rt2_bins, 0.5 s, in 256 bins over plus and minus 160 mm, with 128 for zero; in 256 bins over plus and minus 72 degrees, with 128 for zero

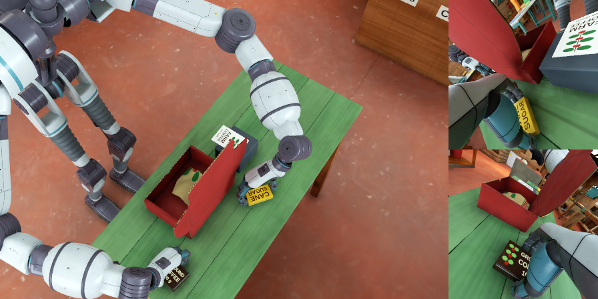R 691 -287 21, 1 2 -100, 11 99 2, 77, tips 21 9 153, 30 109 155, 6 104 155. L 774 107 21, 12 -9 -99, 55 83 -1, 88, tips 22 -3 153, 30 -111 155, 6 -112 154. Base. Camera 1077 -535 1565, -28 40 -87, 81 58 0

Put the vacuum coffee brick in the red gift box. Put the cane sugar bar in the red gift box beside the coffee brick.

0 128 128 128 128 128 128 136 129 140 128 128 117 127 128 125 127 128 128 128 128 128 128 105 128 116 128 128 135 128 128 134 128 128 128 128
